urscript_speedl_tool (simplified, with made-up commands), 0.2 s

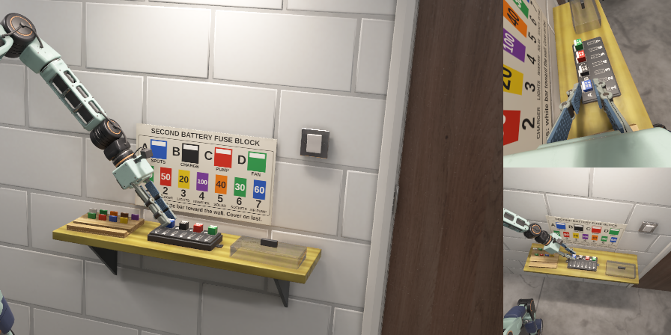R -202 565 1714, 63 75 -20, -30 0 -95, 29. Base. Camera 1355, 1 23 97, 100 -6 0

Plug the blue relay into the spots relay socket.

speedl(in_tool([0.018, -0.002, -0.019, 0.00, 0.00, 0.00]), a=5)
rq_move(191)
set_base([0.000, 0.000, 0.00])
